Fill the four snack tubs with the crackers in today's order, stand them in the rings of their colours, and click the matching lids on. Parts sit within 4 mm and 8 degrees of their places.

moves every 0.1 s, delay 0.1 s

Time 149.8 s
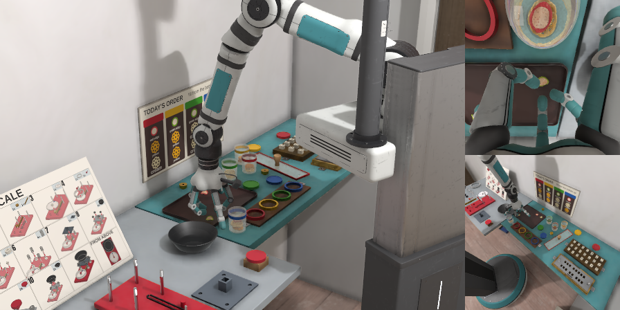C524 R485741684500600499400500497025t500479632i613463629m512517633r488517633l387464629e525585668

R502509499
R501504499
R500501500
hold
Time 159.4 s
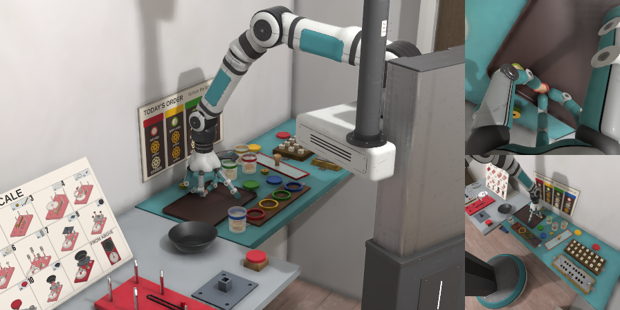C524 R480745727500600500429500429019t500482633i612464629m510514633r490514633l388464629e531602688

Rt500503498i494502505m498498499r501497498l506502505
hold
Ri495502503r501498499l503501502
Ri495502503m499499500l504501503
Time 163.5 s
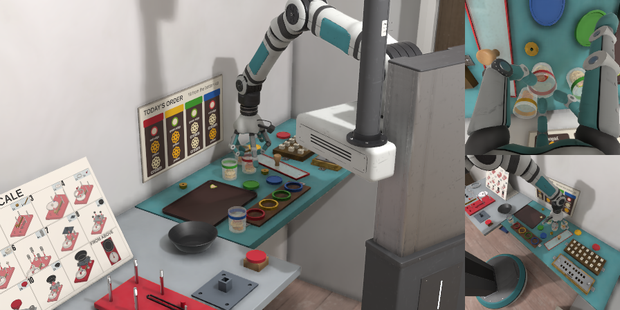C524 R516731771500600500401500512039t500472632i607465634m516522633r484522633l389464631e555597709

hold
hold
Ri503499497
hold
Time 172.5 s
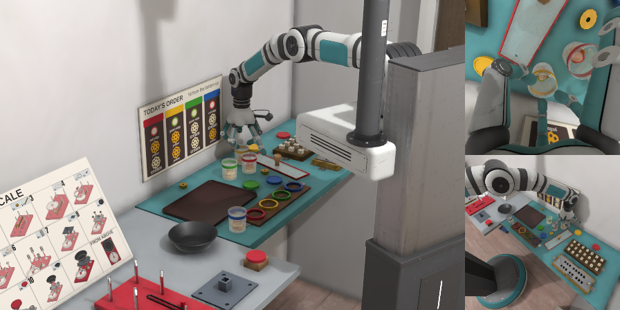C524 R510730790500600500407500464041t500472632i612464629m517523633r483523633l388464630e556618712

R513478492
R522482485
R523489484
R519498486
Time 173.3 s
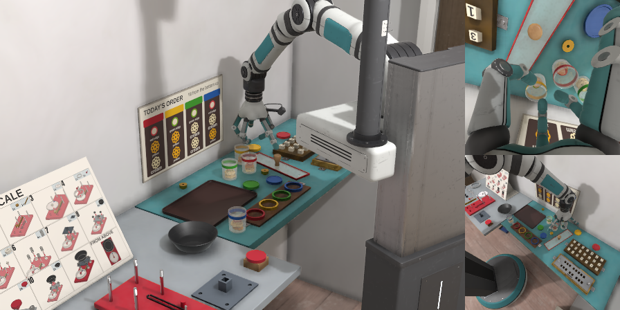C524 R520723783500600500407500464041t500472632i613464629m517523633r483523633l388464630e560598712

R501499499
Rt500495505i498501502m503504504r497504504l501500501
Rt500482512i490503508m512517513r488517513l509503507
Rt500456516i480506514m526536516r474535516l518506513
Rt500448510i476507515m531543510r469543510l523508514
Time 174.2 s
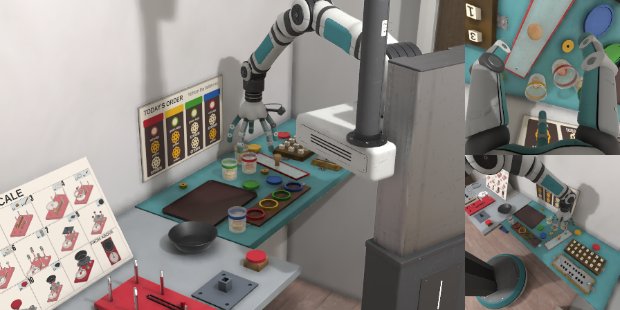C524 R520723783500600500407500464158t500412647i586472646m551571648r449570648l413472646e559598712

hold
R500497500500499500500t500510500i496501500m498498499r502498499l504501500
R499496501500498500500t500514500i493503500m496495499r504495499l507502500
R498496502500497500500i490503501m494492500r505493500l509503500
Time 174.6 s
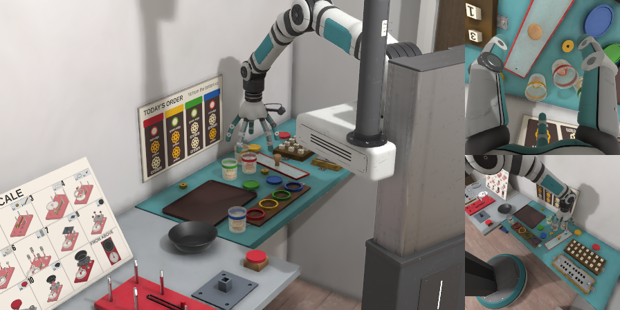C524 R520722783500600500407500463157t500415647i583473646m552571647r449571647l416473647e559598712

R497496502500496500500t500507500i490503500m494492500r506492500l510503500
R497496502500496500500t500505500i490503500m494492500r506492500l510503500
R497497502500496500500t500504500i489504500m494491500r507491500l510503500
R497497503500496500500t500504500i489504500m493491500r506491500l511503500
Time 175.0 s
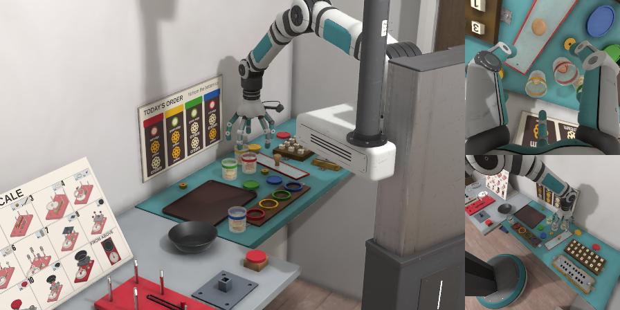C524 R518721784500600500409500458134t500427647i571477647m544561647r456561647l428477647e559599712

R497497503500496500500t500505500i489504500m493491500r507491500l511503500
R497497502500497500500t500506500i489504500m493491500r507491500l511504500
R497497502500497500500t500507500i489503500m493490500r507491500l510504500
R497497502500496500500t500507500i489503500m493490500r507491500l511504500
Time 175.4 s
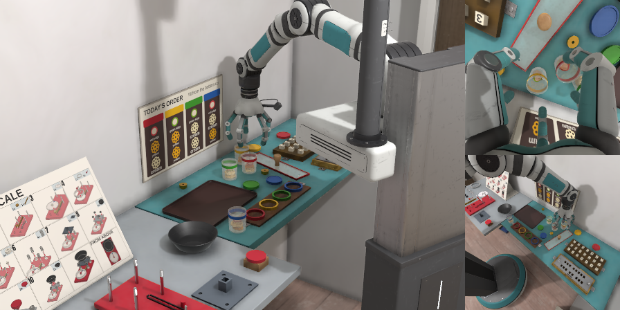C524 R516720786500600500412500453112t500433647i558481647m536551647r464551647l441481647e558601712

R497497502500496500500t500508500i489504500m493490500r507490500l511504500
R497497502500496500500t500508500i489504500m493491500r507490500l511503500
R497497502500496501500t500509500i489504500m493490500r507490500l511503500
R497498502500497501500t500509500i490503500m494491500r506491500l511503500
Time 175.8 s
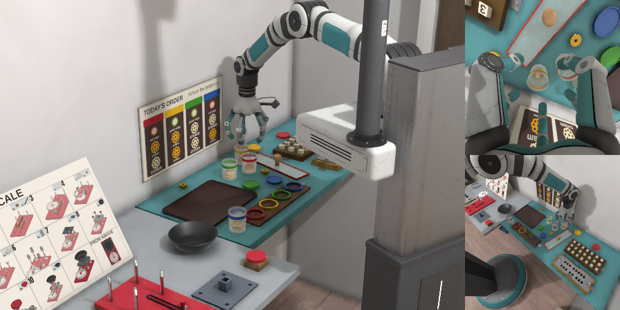C524 R515719787501600500414500449091t500441647i547485647m529541647r471541647l452484647e558602712

R497498502500498500500t500510500i495501500m497496500r503495500l505502500
R497497503t500511500i496501500m497496500r503496500l505502500
R497496502t500511500
R497497502t500502499i495502499m497495499r503495499l506502499
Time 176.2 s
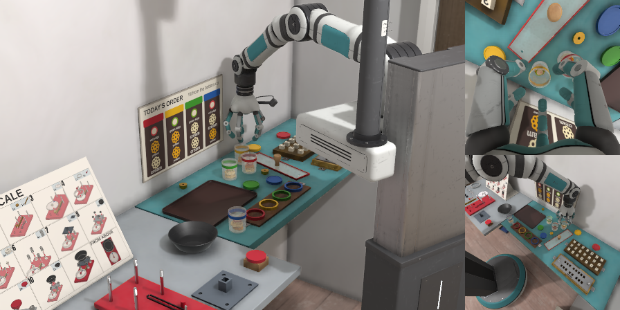C524 R513719788500600500416500446070t500453647i539487647m524533647r476533647l460487647e557605712

R497498502t500502499i494502498m496495498r504495498l507502498
R497497502t500503500i501500500m500501500r499500500l500500499
R498497502t500504499i498501499m499498499r501498499l502501499
R499497501t500504500i498501500m499498500r501498500l502501500
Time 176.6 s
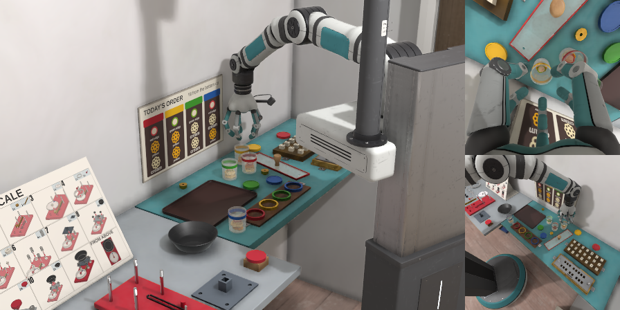C524 R511718789500600500416500446059t500458646i534489646m521529646r479529646l466489646e557607712

Rt500501501i502499501m502502501r499502501l498499501
R501499500t500500501m502503501r498503501
hold
hold
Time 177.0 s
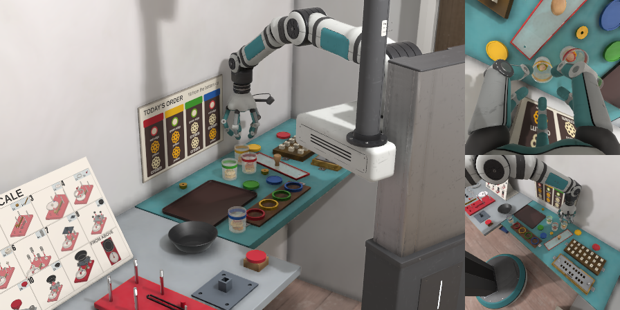C524 R510717790500600500416500446060t500461647i535489646m522530646r478530646l465488646e556608712

Rl499500500
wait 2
R501509499
R502520499
R502526499
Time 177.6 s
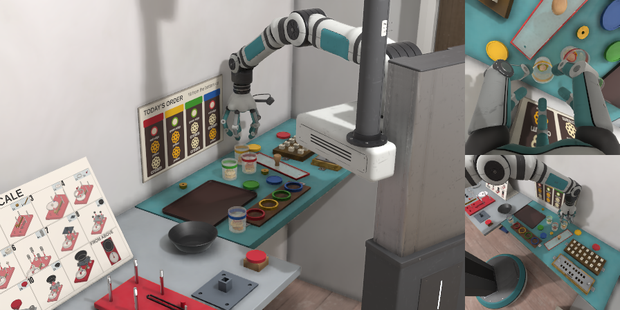C524 R511721790500600500416500446062t500461647i537488647m523531647r477531647l463488647e556612712

R501524500
R501520499
R501513499
R501506499
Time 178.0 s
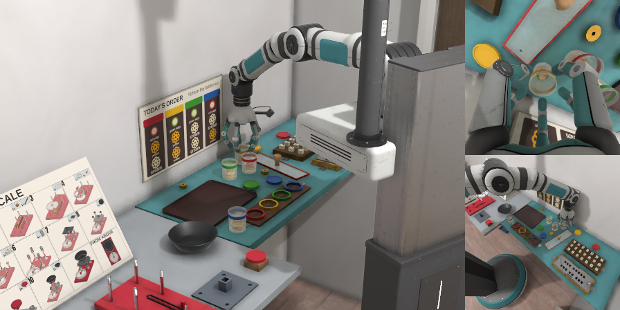C524 R511730790500600499416500446062t500461647i537488647m523531647r477531647l463488647e556620712

hold
hold
hold
Rt500504500i496501500m498497500r502497500l503501500
Rt500505500i495502500m497496500r503496500l505501500
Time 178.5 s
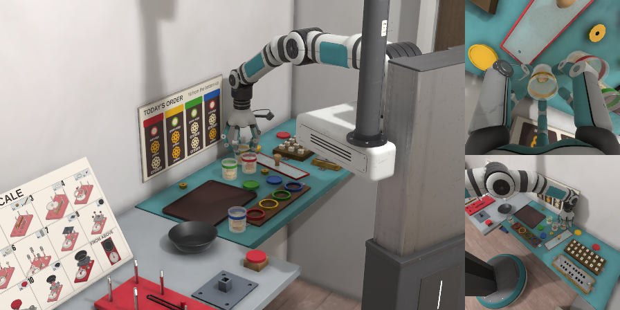C524 R511732790500600500416500446061t500461647i536488647m523531647r477531647l463488646e556622712

Rt500505500i495502500r503496500
Rt500505500i495502500m497496500r503496500l505502500
Rt500505500i495502500m497496500r503496500l504502500
Rt500502499i498501499m499498499r501498499l502501499
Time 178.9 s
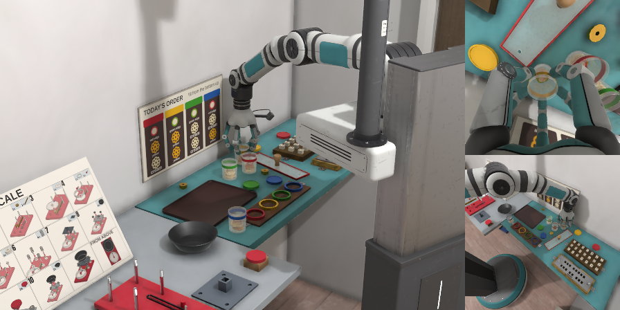C524 R511732790500600500416500446051t500467647i531490647m520527647r480527647l468490647e556622712

Rt500504498i494502497m496495497r504495497l506502497
Ri494502497
Rm497496498l505501498
Rr503496499
hold
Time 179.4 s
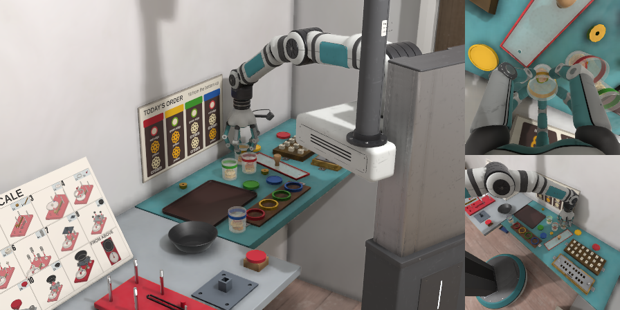C524 R511732790500600500416500446048t500468646i530490646m519526646r481526646l470490646e556622712

hold
R502492499
R502484499
R501475499501502500500
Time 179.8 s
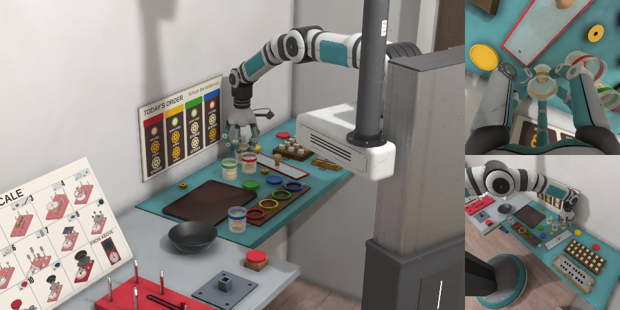C524 R511729790500600500416500446048t500468646i530490646m519526646r481526646l470490646e556618712

R501470497500505500500
R502466494500508500500
R504467489500509500500
R506470481500510500500
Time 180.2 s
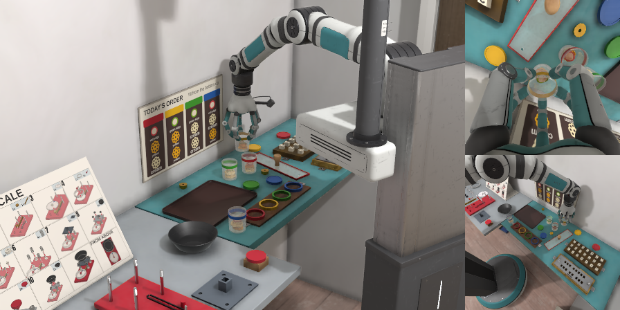C524 R511717788500600500412500453048t500468646i530490646m519526646r481526646l470490646e556607711

R507475473500510500500
R509483463499510500500
R511490455499510500500
R513495449500509500500
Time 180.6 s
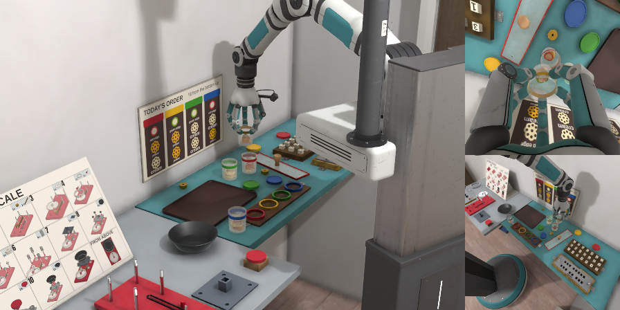C524 R514708775500600500405500468048t500469646i530490646m519526646r481526646l470490646e557586706

R513498446500509500500
R514500446499510500500
R514500446499510500500
R514499446499510500500
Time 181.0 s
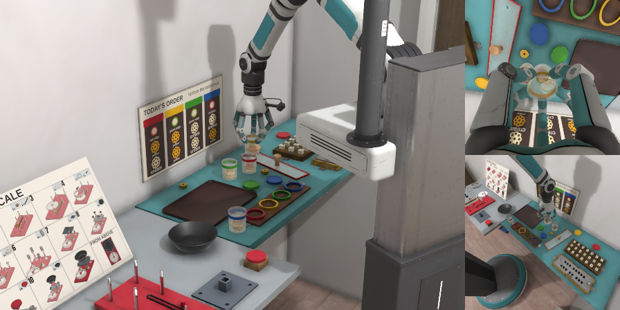C524 R520708749500600501401500484048t500469646i530490646m519526646r481526646l470490646e558566695

R513499446499510500500
R513499446499510500500
R513499447499510500500
R513501449500510500500
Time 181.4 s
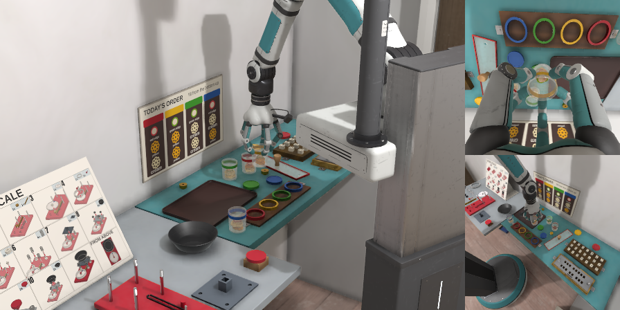C524 R525707725500600500400500499048t500469646i530490646m519526646r481526646l470490646e559556686

R512503452500509500500
R511507459499508500500
R509511468499506500500
R506515478
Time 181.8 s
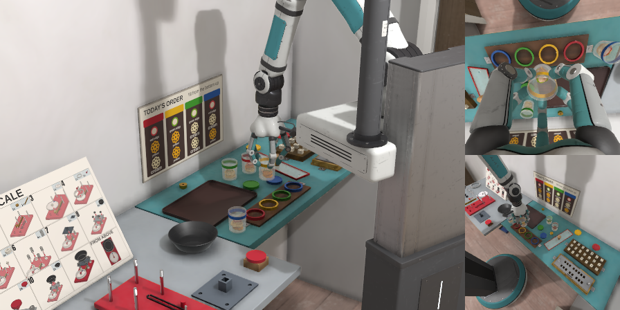C524 R529710708500600501401500511048t500469646i530490646m519526646r481526646l470490646e558553680

R504518487
R503517494
R502513498
R501506499i495501498m499496499r503495498l504502499
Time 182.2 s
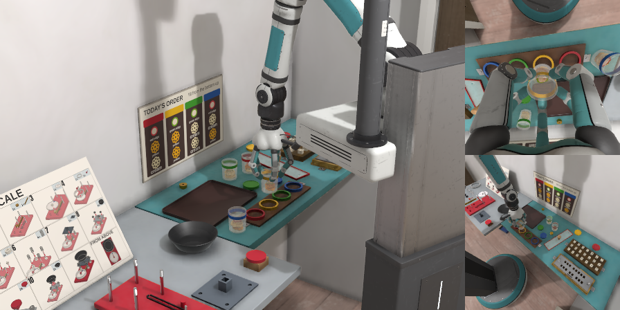C524 R531718703500600500401500512048t500469646i530490646m519526646r481526646l470490646e553557681

R501501500
R501499500
hold
hold
R500507500500501500500
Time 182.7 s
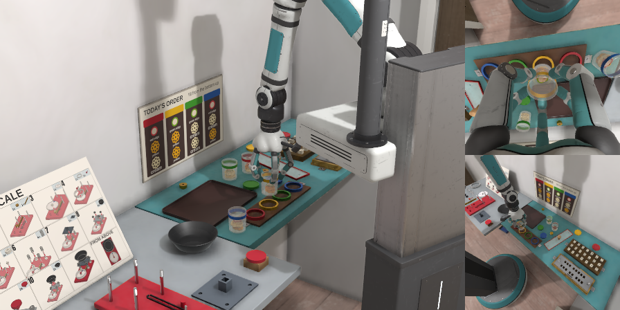C524 R531719703500600500401500512048t500468646i530490646m519526646r481526646l470490646e553559682

R500515499
R500519499
R501518499
R501514500
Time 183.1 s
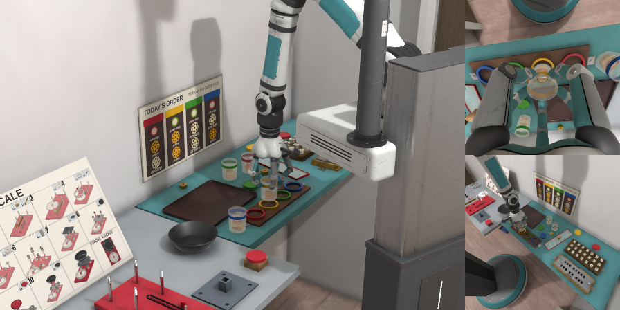C524 R530725703500600500401500513048t500468646i530490646m519526646r481526646l470490646e549565686

R502510499m497497499l504501499
hold
hold
R501499500
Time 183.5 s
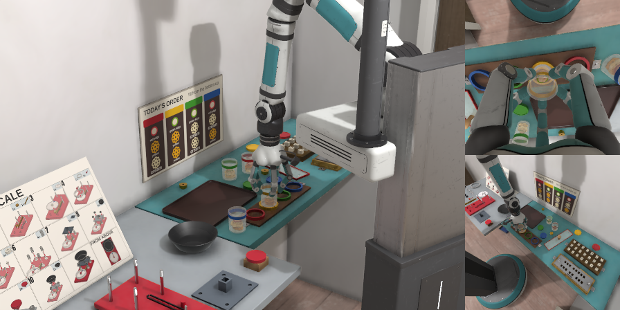C524 R530729703500600500401500513048t500468646i530490646m519526646r481526646l470490646e547568687

hold
Rt500503499i496501499m498497499r502497499
R501500500t500501500i499500500m499499500r501499500l501500500
R501502500t500499500i501500500m500501500r500501500l499500500
hold
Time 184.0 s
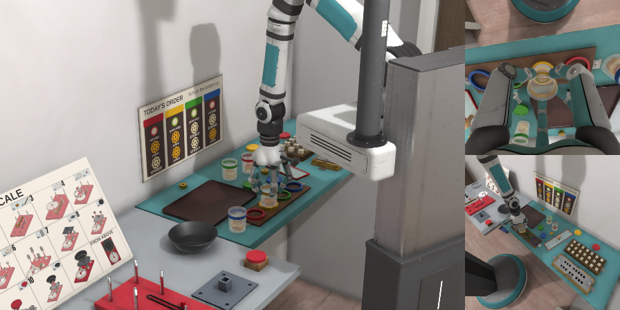C524 R530730703500600500401500513049t500468646i530490646m519526646r481526647l469490646e547568687

Rt500499500i501500500m501501500r499501500l499500500
Rt500499500m501501500l499500500
Rt500497500i503499500m502502500r498502500l497499500
Rt500496500i504499500m502503500r498503500l496499500
Rr498503500
Rt500497500i503499500
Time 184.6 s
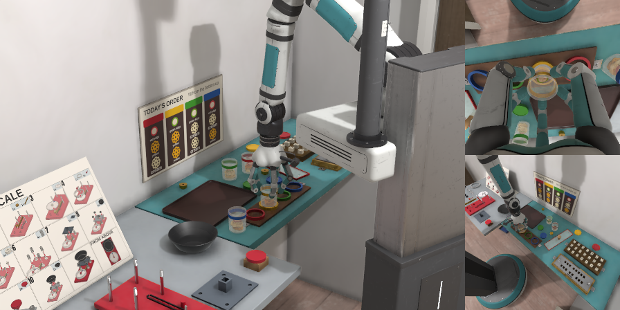C524 R530730703500600500401500513056t500464646i534489646m521529646r479529646l466489646e547568687

Rm501501500l498499500
Rm501501500r499501500
hold
hold
R501489501
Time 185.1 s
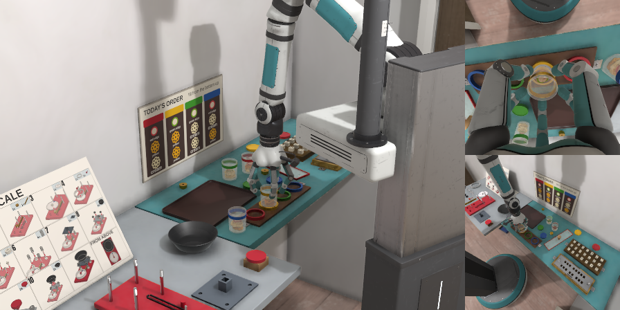C524 R530730703500600500401500513060t500462646i536488646m522531646r477531647l463488646e547568687

R499478504
R491473517
R484475531
R478483542
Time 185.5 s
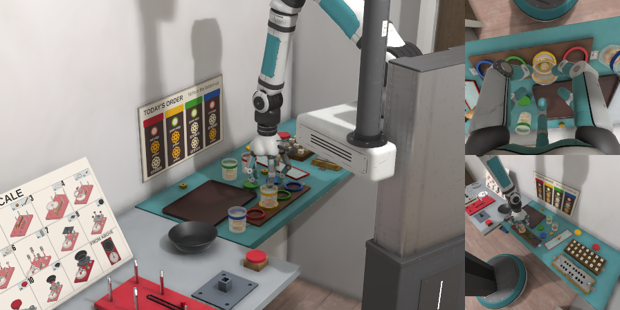C524 R527721708500600500401500513061t500462646i536488646m522531646r477531647l463488646e550563685

R476492546
R475497547
R475498548
R475498548
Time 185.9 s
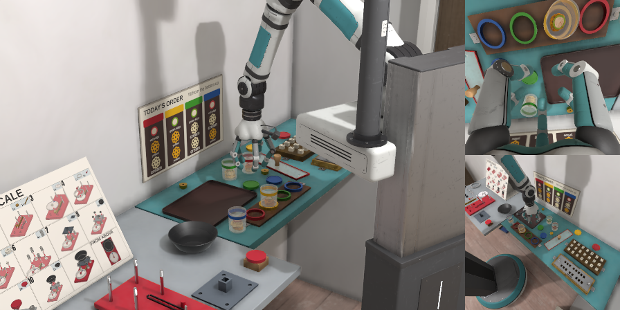C524 R516718729500600500401500513061t500462646i536488646m522531646r477531647l463488646e551566689

R475498548
R476498546
R477498542
R483498533
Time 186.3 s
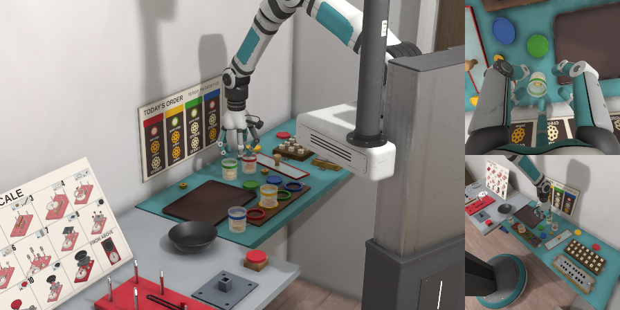C524 R503718752500600499401500513061t500462646i536488646m522531646r477531647l463488646e549581698

R489498522
R495499511
hold
R501499500
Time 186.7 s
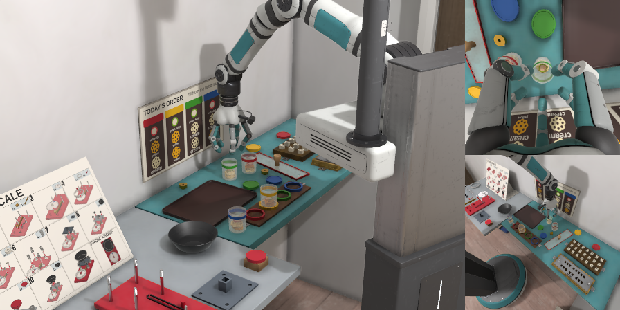C524 R500718758500600500401500513061t500462646i536488646m522531646r477531647l463488646e548586700

hold
hold
R501509500
R501520500
R502526500
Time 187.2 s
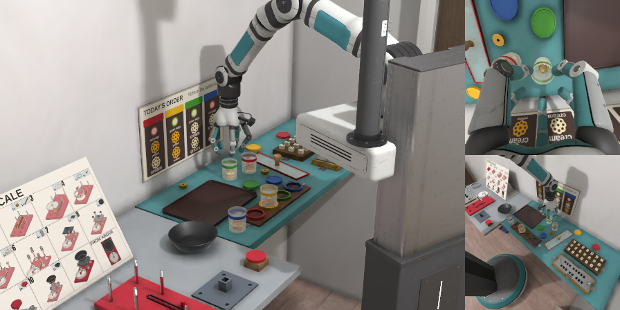C524 R500722758500600500401500513061t500462646i536488646m522531646r477531647l463488646e547589701

R502524500
R502519499
R501513500
R501506499
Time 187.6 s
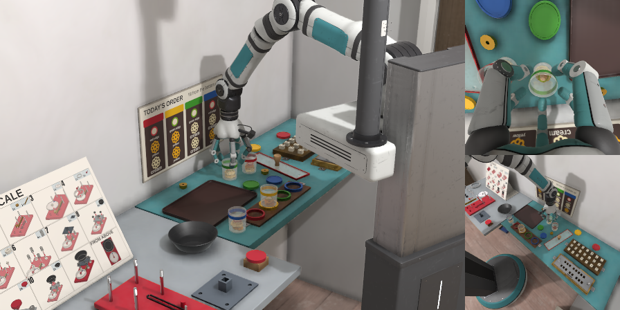C524 R500731758500600500401500513061t500462646i536488646m522531646r477531647l463488646e546596702

hold
R501499499
hold
Rt500501500i499500500m499499500r501499500l501501500
Rt500504500i496501500m497496500r503496500l504502500
hold
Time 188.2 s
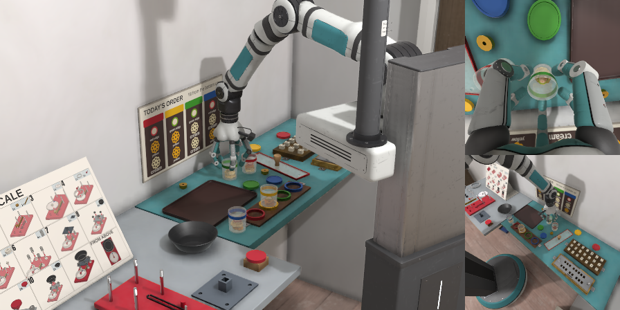C524 R500732758500600500401500513060t500462646i536488646m522531646r477531647l463488646e546597702

Rt500504500i496501500r503496500l504501500
Rt500504500i496501500m497496500r503496500l504501500
Rt500504500i496502500r503497500l504501500
Rt500501500i499500500m500499500r501499500l501500500
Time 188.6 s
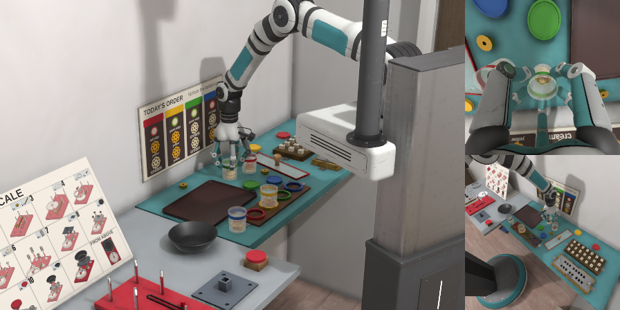C524 R500732758500600500401500513050t500467646i532489646m520527646r480527647l468490646e546597702

Rt500503499i495502498m497496498r504496498l505501498
Rt500503498r504495497
hold
Rr503496498
hold
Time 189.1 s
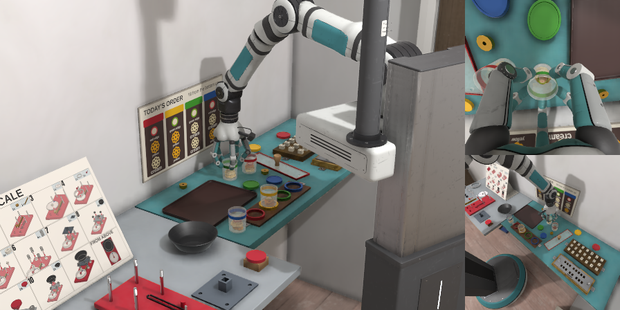C524 R500732758500600500401500513048t500468646i531490646m519526646r481525646l470490646e546597702

hold
R501492500
R501484500
R502476499
R504472497500501500500
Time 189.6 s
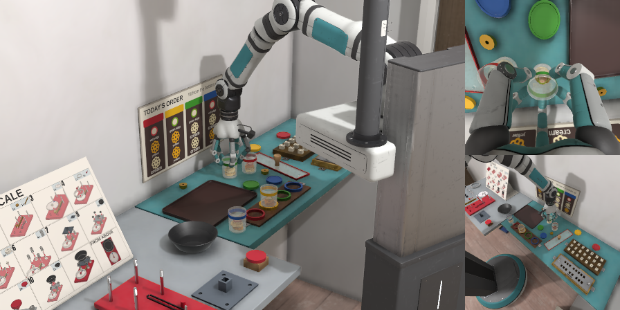C524 R500729758500600500401500513048t500468646i530490646m519526646r481525646l470490646e546594702

R507469495500502500500
R512471490500503500500
R518475484500503500500
R524480478499503500500
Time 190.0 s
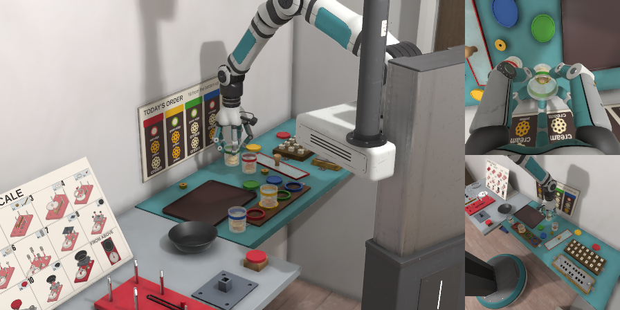C524 R502716755500600501401500515048t500468646i530490646m519526646r481525646l470490646e549582699

R531487471499503500500
R537494466500503500500
R540497464500503500500
R540499463499503500500
